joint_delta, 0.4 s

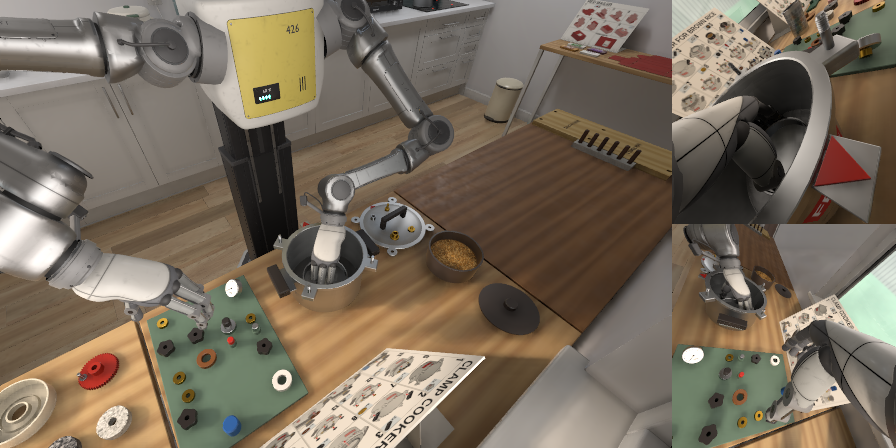R joints 31 105 -47 124 118 -35 -38, 470 -435 233, 0 0 -100, 58 82 0, 94, tips 10 -4 134, 25 106 136, 6 106 136, -11 107 131. L joints 48 24 -92 112 9 -63 67, 439 -108 22, 2 -2 -100, -68 74 -3, 104, tips 9 11 132, 25 -117 133, 7 -119 133, -11 -115 131. Torso joints 801. Base. Camera 839 -387 703, -55 44 -71, 61 79 2

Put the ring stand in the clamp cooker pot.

R500499500499500499500501t500500500i500500500m500500500r500499500 L499501500500499500500500t500501499i500499500m500499499r500499499 B500500500
